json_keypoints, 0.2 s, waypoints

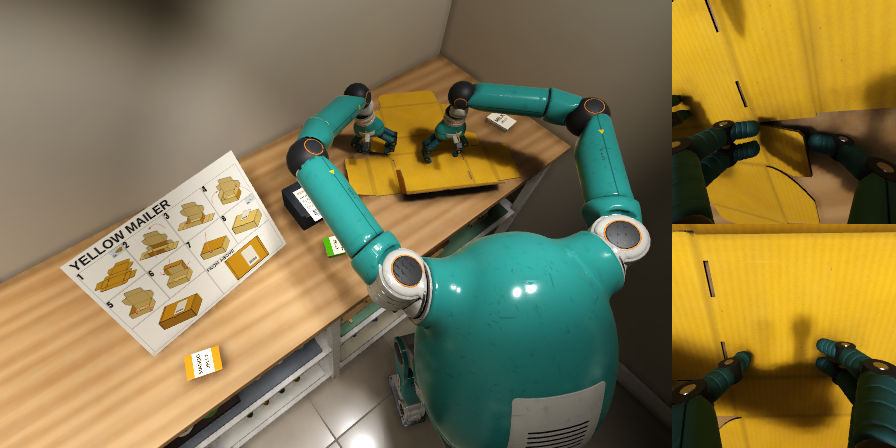R 570 -59 18, 1 1 -100, -1 100 1, 71, tips 0 -45 145, 12 43 146, -12 43 146. L 625 132 15, -1 -32 -95, 32 90 -30, 47, tips 0 32 130, 12 -31 130, -12 -31 131. Base. Camera -214 411 976, 52 -9 -85, -17 -98 0
{"right": {"points": [568.2, -60.2, 138.3, 569.8, -105.0, 18.0, 569.3, -13.6, 18.7], "thumb": [0.0, -45.4, 144.9], "index": [11.5, 43.0, 145.6], "middle": [-11.5, 43.3, 145.8]}, "left": {"points": [626.3, 170.3, 128.8, 636.0, 162.4, 4.9, 614.7, 102.5, 25.0], "thumb": [0.0, 32.5, 129.6], "index": [11.5, -31.2, 130.4], "middle": [-11.5, -31.5, 130.6]}, "base": [0.0, 0.0, 0.000]}

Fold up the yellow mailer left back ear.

{"right": {"points": [567.4, -61.5, 119.1, 567.3, -107.4, -0.8, 566.5, -16.2, -1.1], "thumb": [0.0, -43.8, 145.8], "index": [11.5, 43.1, 146.4], "middle": [-11.5, 44.1, 146.9]}, "left": {"points": [632.2, 151.8, 143.2, 641.5, 141.8, 19.4, 620.2, 82.1, 40.6], "thumb": [0.0, 32.0, 129.6], "index": [11.5, -31.4, 130.3], "middle": [-11.5, -31.0, 130.7]}, "base": [0.0, -0.1, 0.000]}
